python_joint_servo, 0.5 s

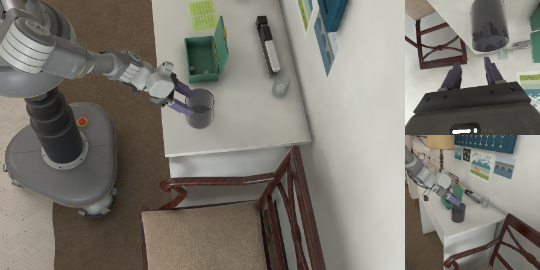R joints 76 67 46 124 5 -39 -64, 515 -260 158, 74 -19 -65, 19 98 -8, 53. Torso joints 264. Camera 446 -1078 1487, 6 47 -88, 99 -11 1
arm.servo_j([1.326, 1.165, 0.803, 2.162, 0.089, -0.681, -1.115])
arm.gripper.move(0.053)
torso.move(0.264)

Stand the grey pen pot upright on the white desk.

arm.servo_j([1.365, 1.111, 0.817, 2.205, 0.088, -0.660, -1.102])
arm.gripper.move(0.094)
